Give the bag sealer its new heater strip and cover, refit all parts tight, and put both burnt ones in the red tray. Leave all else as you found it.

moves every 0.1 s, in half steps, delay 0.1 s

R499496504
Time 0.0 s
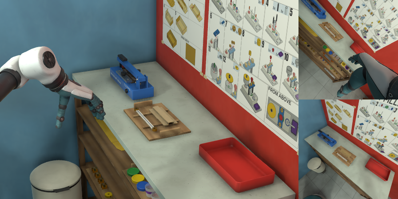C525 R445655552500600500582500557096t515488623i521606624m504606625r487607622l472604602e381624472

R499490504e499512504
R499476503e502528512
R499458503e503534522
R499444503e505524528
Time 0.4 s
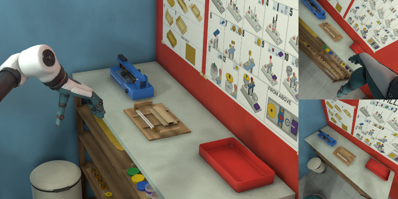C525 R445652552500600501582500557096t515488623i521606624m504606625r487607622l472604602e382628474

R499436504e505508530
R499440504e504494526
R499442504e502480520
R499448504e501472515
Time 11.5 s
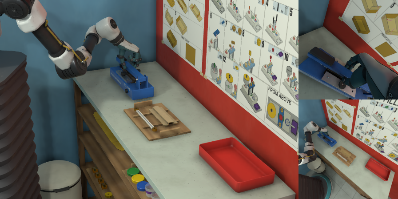C525 R474693756500600500592500539024t515526624i524565625m506565625r490540565l479539559e421660672

Ri498486495r500500497l501500497
Rt503528490i498485495m499486494r500500497
Rr500500497l500500498
Rr500500497l500500498
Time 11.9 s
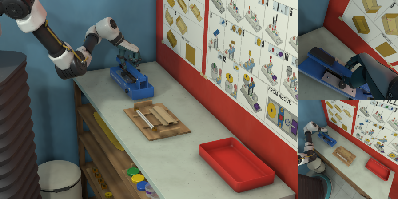C525 R474693756500600500592500539022t515527624i524564625m507565625r490540561l479539556e421660672

hold
R497492499r500501497l500501498
R497480499
R497466499
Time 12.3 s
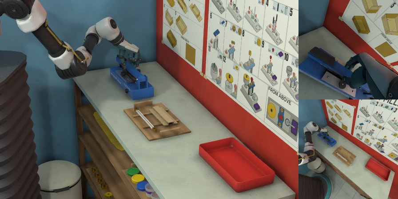C525 R473692756500600500592500539022t515527624i524564625m506564625r490540558l478540553e421660673

R499454498r500501499l500501498
R499450498
R506446494
R517446486r499501499
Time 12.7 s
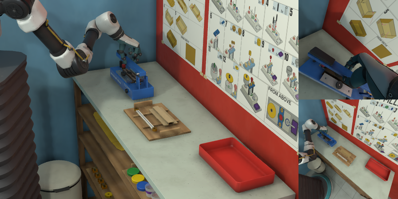C525 R474684756500600500592500539022t515527624i524564625m506564625r490541557l478541551e423658673

R539458472
R559478460
R579490447
R592494441
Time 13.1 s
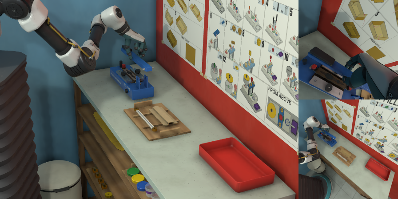C525 R484680750500600500592500539022t515527624i524564625m506564625r490542556l478541551e433655667

R599494436
R597494437
R592494441
R583494446
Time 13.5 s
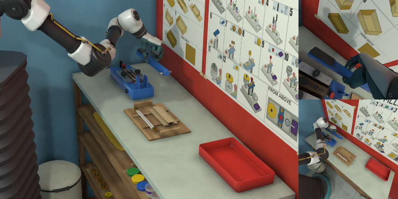C525 R503680738500600500592500539022t515527624i524564625m506564625r490542556l478541551e448647655

R571500454
R559512460
R543532471
R529552480
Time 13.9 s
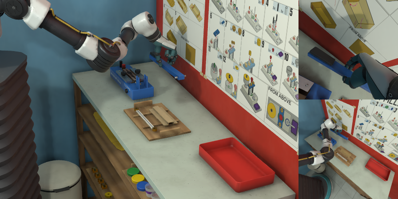C525 R515683731500600500592500539022t515527624i524564625m506564625r490542556l478541551e454641649

R522574484
R520586485
R518588486
R515578487
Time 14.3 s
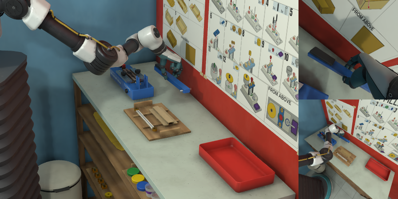C525 R519699728500600500592501539022t515527624i524564625m506564625r490542556l478541551e450646651

R510558491502500499500
R506542494
R503530497
R499524498
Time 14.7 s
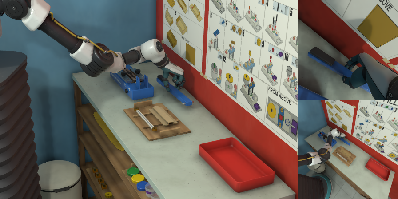C525 R521709727499600501592500539022t515527624i524564625m506564625r490542556l478541551e447648655

R497514499
hold
R497494499
hold
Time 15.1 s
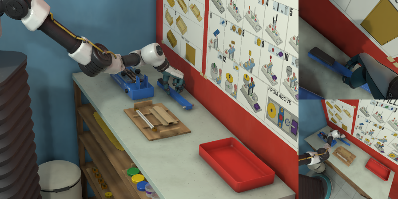C525 R521711727500600501592500539022t515527624i524564625m506564625r490542556l478541551e446649656

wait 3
R497492497
hold
hold
R497494499
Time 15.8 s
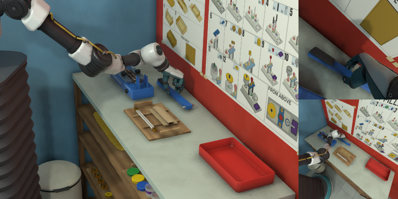C525 R521711727500600501592500539022t515527624i524564625m506564625r490542556l478541551e446649656

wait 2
Rt502515496i499492498m500493498
Rt500499500i500499500m500499500
Rt500498500i500502500m500502500
Rt500496500i500504500m500504500
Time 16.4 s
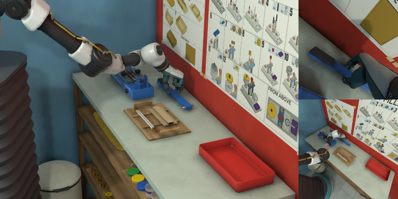C525 R521711727500600501592500539026t515524625i524565626m506565626r490542556l478541551e446649656

R497496499t500492500i500511500m500511500r500499502l500499501
Rt500490500i500511500m500511500r501497503l501497503
Rt500494500r500499506l501498505
Rt500498500i499503500r500500504
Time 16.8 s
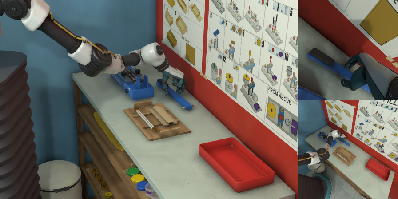C525 R521711727500600501592500539046t515515625i524577626m506577625r490540560l479539554e446649656

Rt500501500r500500503
Rr500500502l500500502
Rr500500502
Rr500500502l500500502
Rr500500502l501500502
Rr500500502
hold
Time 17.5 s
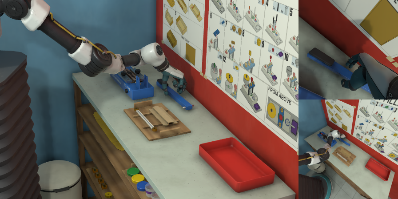C525 R521711727500600501592500539046t515516625i523577626m506578625r490540566l479539559e446649656

R497492499t500505500i500494500m500495500l500500501
R496482499
R494468500t500505500i500494500m500495500
R490458501500502500500t500501500i500498500m500499500
R484454503500504500500t500511498i500494499m500494499r500500499l500500499
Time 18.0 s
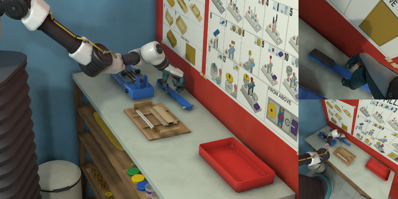C525 R521708727500600501592500539035t515521625i523571626m506572625r490540566l479539560e447648654

R471448509500510500500t500502500i500499500m500498500r500500501l501500500
R461440515500514500500t500510498i500495499m500494499r500500499l500500499
R450432520500518500500t500497500i500502500m500501500r500500501l500500501
R442432523500520500500
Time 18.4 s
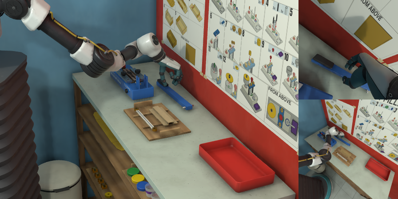C525 R516699729500600501594500533023t515529623i523567625m506568625r490540566l479539559e448647652

R437442525500520500500t500495501
R435456527498520501500
R428472532498520501500
R421488534498520501500
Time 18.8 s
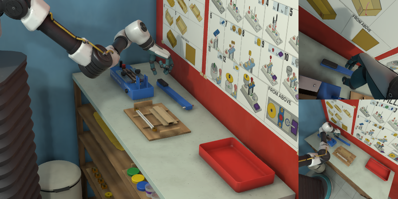C525 R505689734500600500598500520031t515524624i523570625m506570625r490540567l478539560e443651657

R405496539500522500500
R396498542500524500500
R391496546500526500500
R393498545500526500500
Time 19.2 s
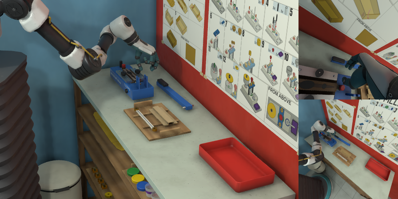C525 R488688741500600500600500506031t515524624i523570625m506570625r490540567l478539560e429657668

R402498540500524500500
R414500534500520500500
R438508524498514501500
R461518515498510501500
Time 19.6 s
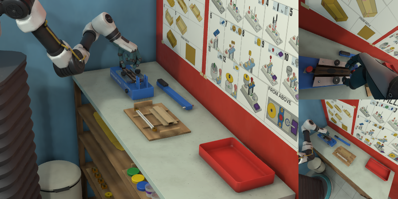C525 R470688749501600500600499491031t515524624i523570625m506570625r490540567l478539560e415659678

R481516506
hold
hold
hold
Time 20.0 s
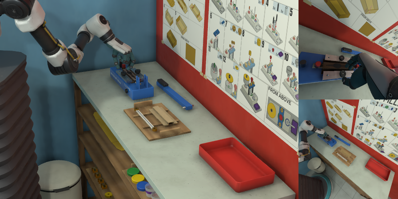C525 R467691751500600500599500488031t515524624i523570625m506570625r490540567l478539560e413659680

R497510497503500501500
R497524497503498501500
R499534496
R499530496
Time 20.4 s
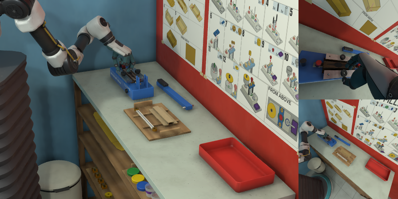C525 R467695750500600500599501488031t515524624i523570625m506570625r490540567l478539560e413660678

R499520496
hold
R497498499
hold
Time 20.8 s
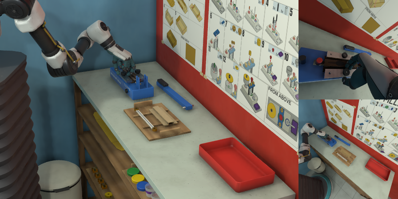C525 R467698750500600501599501488031t515524624i523570625m506570625r490540567l478539560e412661678

hold
Rt500505500i500495500m500496500
hold
Rt500505500i500495500m500496500
Rt500504500i500495500m500495500
Rt500504500i501500500
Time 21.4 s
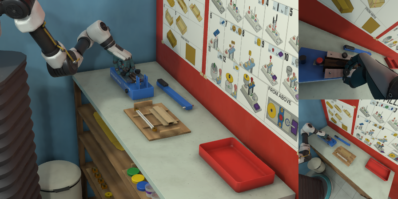C525 R467698750500600501599501488021t515529624i524565626m506566625r490540567l478539560e412661678

Rt500499500i500501500m500495500
Rm500495500
Rt500502500i499498500m500500499l501500499
Rt501515496i499492498m499495497r500500498l501501498
Rt502523493i499488497m499491496r500500497l501500497
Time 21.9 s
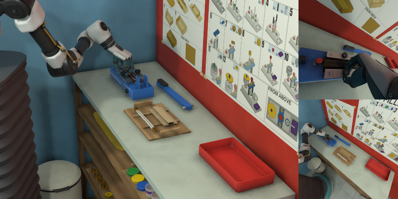C525 R467698750500600501599501488019t515529625i524565626m506562625r490540567l479539560e412660678

Rt502523492i499488496m499490496r500500497l501500497
Rt503526490i498486495m500489495r500500497
Rt503529487i497484494m500487494r500500497l501500497
Rt503530487i497484494r500500497
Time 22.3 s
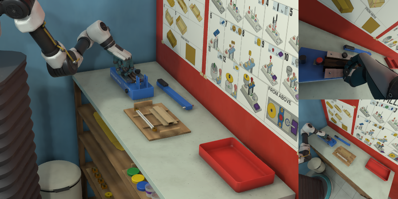C525 R467698750500600500599501488014t515532624i524563625m506560624r490540562l480539556e412661678

Ri497483494r500500497l500500498
R500496500500496500500t504532485m499486493r500500497l500500498
R500496500500468500500i497482493
R499496498502436499500t505535483i497481492m499485492r500501498l500501498
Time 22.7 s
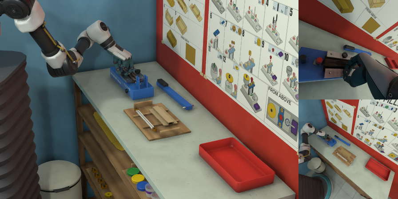C525 R467698750499600500600501494014t515532624i523563625m506560624r491540559l479539553e413661677

R497496499502414499500t506538480i497479491m499483491
R497496499501410497500t506540479i497478491l500501499
R498496501501410497500r499501499l500501499
R498494501502414499500
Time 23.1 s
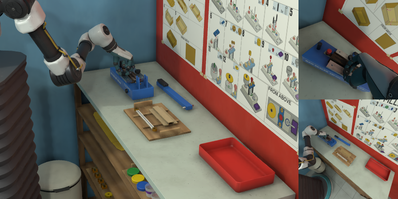C525 R467698750500600501588500547013t515533624i523564625m504559624r490541557l479540552e419664663

R496494501500440500500
Ri497477490r500502499l500501500
hold
hold
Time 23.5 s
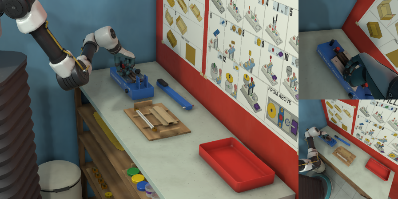C525 R467698750500600500573500569013t515533624i521564625m504559624r490543556l478542551e425664657

hold
Rt502521492i500488496m501491496
Rt501500500i501500500m500499500
Rt500498500i500502500m500502500
R497496499t500496500i499504500m500504500
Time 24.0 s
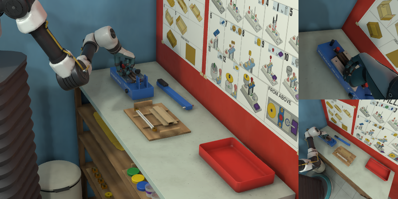C525 R467698750500600501573500569018t515531624i522566626m504561625r490543556l478542551e425664657

hold
hold
Ri500497500
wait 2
Rm500499500
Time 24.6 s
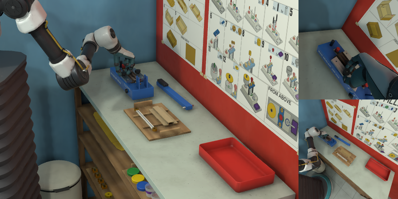C525 R467698750500600501573500568021t515528624i521566626m504563625r490543556l478542551e425664657

hold
R497498499
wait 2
R497498499i500498500
Ri500498499
hold
R489498499
R472496499
R467496509
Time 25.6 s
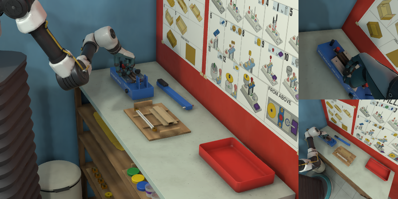C525 R466699750500600501573500568022t515528624i521567625m504564625r490543556l478542551e424664657

R475496525m500498499
R496498533i500496499m500492497
R521498525i500499500m501491496
R540496502i500501501m500493497
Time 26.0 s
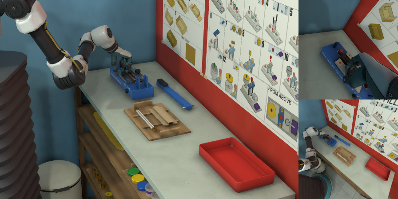C525 R464699755500600500573500568021t515528624i521564625m503564624r490543556l478542551e421664662

R551496475t500498500i501502501m501501501r500499502l500499501
R540496455m501503502r500500503l500500503
R524498444t493503499i501501500m501504502r500500503
R501496451t489508499r500500502l500500502
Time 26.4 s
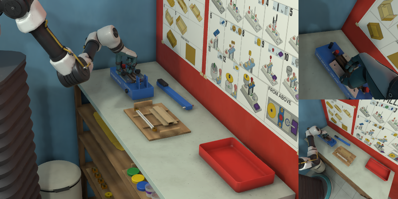C525 R470698751499600501573500568030t521519625i522566625m504564624r490542558l478541553e428662656

R472496471t495506499
R451496497t500501500r500499501
R443496525i501500500m501501500r500498503l500500501
R453496545
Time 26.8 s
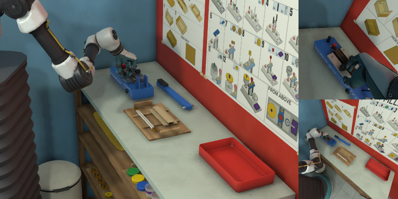C525 R468698746501600500573499568026t514527624i521572626m505565625r490542560l478541554e425664653

R470498556i501490498r500500502l500500501
R494498546i500489498r500500501
R522498529i500497499m501493498
R544496500i500501500r500500501l501500501
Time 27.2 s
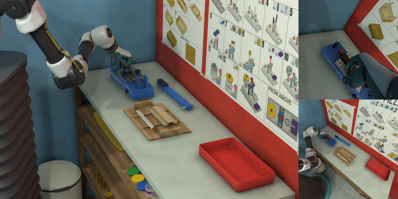C525 R463698755500600500573500568024t514527624i523565625m505567625r490541563l478541555e421664663

R552498473i500502501m501500500r500500502
R540496455l500500501
R522498445t493504500m500501501l500499501
R499496452t489510499
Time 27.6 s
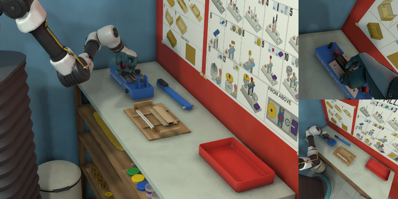C525 R471698751499600501573500568032t520519625i523566626m506566625r490540565l478541557e428662656

R469498470
R451496497t500502500i501500500r500500501l500500501
R445496526t502499500
R454496546i501497499
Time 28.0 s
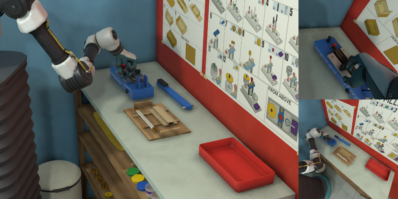C525 R468698746501600500573499568026t514528624i523573627m506566625r490540565l478540558e425664653

R469498554i501490498l501499501
R494498546i499491498
R523498526i500498500m501494498
R544496500i500501500
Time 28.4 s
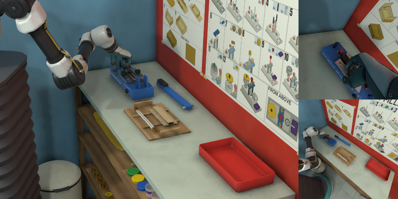C525 R463698755500600500573500568024t515527624i524565625m506567626r490540566l479539559e421664663

R550498473m500500499l500500501
R538496456i500501500m500501500
R522498445t493504499
R499496452t489509499
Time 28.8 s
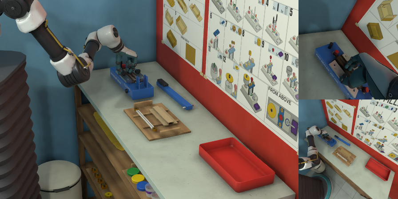C525 R470698751499600501573500568032t521520625i524567625m506567625r490540566l479539560e428662656

R472496471t495506499
R451496499t499501500
R445496524t501499500
R453498545
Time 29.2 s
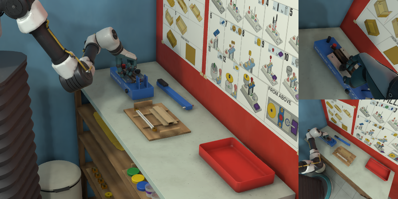C525 R468698746501600501573499568027t514527624i523573626m506567625r490540566l479539560e425664654

R469498554i500490499
R494500546i499491499m501495499
R523498526i500498500m501493499
R544498498i500501500m500498500
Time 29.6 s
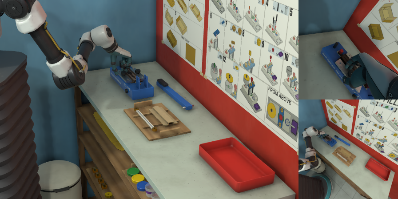C525 R463698755500600500573500568024t515527624i524565625m506568625r490540566l479539560e421664663

R552496473
R538496456
R522496445t493504499
R499496452t489510499
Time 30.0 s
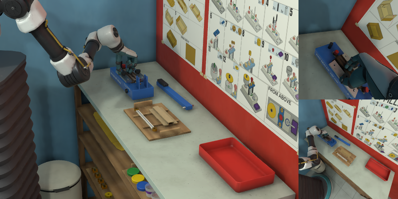C525 R471698751499600501573500568032t520519625i524567625m506566625r490540566l479539560e429662656

R472496471
R451496499t500501500
R445496526
R453496545t502499500
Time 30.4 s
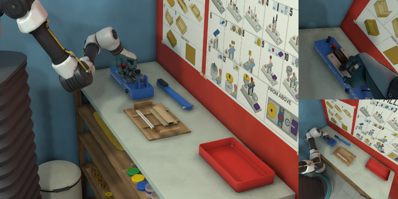C525 R468698746501600500573499568027t514528624i523573626m506566625r490540566l479539560e425664654

R469498554i501490499
R493500544i500491499
R523498526i500498499m501494498
R544498500i500501500m500498499
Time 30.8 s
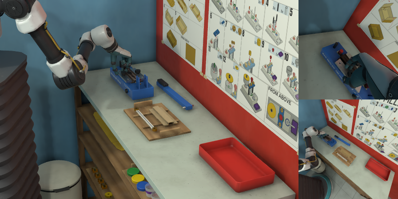C525 R463698755500600500573500568024t515527624i524565625m506567626r490540566l479539560e421664663

R551496475
R538496456m500501500
R522498445t493504499
R500498449t489508499
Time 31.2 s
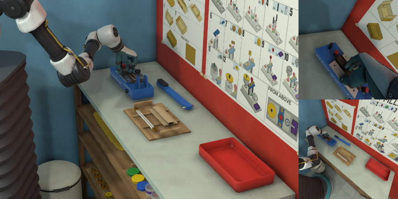C525 R470698751499600501573500568032t522519625i524567625m506567625r490540566l479539560e428662656

R472496471t494507499
R453496498t499502500
R445496526t501500500
R453496545
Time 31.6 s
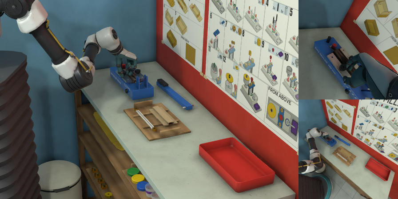C525 R468698746500600501573499568027t514528624i524572626m507567625r490540566l479539560e425664654

R469498554t501499500i500490498
R493498544i499491498m500495499
R523498524i500498500m500493499
R544496498i500501500m500498500
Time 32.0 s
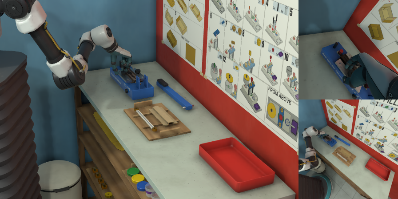C525 R463698755500600500573500568024t515527624i524565625m506568625r490540566l479539560e421664663

R550498473
R538496456i500501500m500501500
R522498445t493504499
R510498453t489509498
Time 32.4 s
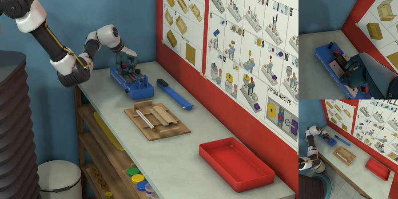C525 R470698751499600500573500568031t521520625i524566625m506567625r490540566l479539560e429662656

R498496475
Rt500501500
hold
hold
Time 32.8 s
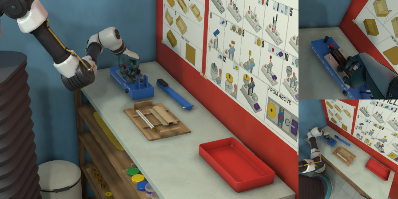C525 R472698746500600501573500568024t514528624i524566625m506567625r490540566l479539560e430662652

hold
hold
R483498499
R465496503
